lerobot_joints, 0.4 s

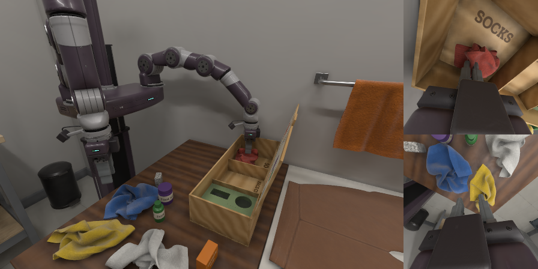R joints 26 47 -12 139 2 6 -73, 333 -318 191, 0 0 -100, 71 -70 0, 36. L joints 6 78 12 45 -1 45 16, 594 243 75, 1 2 -100, 35 -94 -1, 8. Torso joints 838. Base. Camera 813 -585 532, -46 79 -41, 87 50 -1
{"right_j1.pos": 25.6, "right_j2.pos": 46.8, "right_j3.pos": -12.0, "right_j4.pos": 138.8, "right_j5.pos": 1.6, "right_j6.pos": 6.2, "right_j7.pos": -72.6, "right_grip.pos": 39, "left_j1.pos": 5.5, "left_j2.pos": 77.5, "left_j3.pos": 11.5, "left_j4.pos": 45.0, "left_j5.pos": -1.2, "left_j6.pos": 45.4, "left_j7.pos": 15.6, "left_grip.pos": 8, "t1.pos": 837.9, "forward.pos": 0.0, "left.pos": 0.0, "turn_left.pos": 0.0}

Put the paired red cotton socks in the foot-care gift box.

{"right_j1.pos": 25.6, "right_j2.pos": 46.8, "right_j3.pos": -12.0, "right_j4.pos": 138.8, "right_j5.pos": 1.5, "right_j6.pos": 6.2, "right_j7.pos": -72.6, "right_grip.pos": 39, "left_j1.pos": 7.0, "left_j2.pos": 79.5, "left_j3.pos": 11.8, "left_j4.pos": 44.1, "left_j5.pos": -1.5, "left_j6.pos": 44.2, "left_j7.pos": 17.9, "left_grip.pos": 6, "t1.pos": 837.9, "forward.pos": 0.0, "left.pos": 0.1, "turn_left.pos": 0.0}
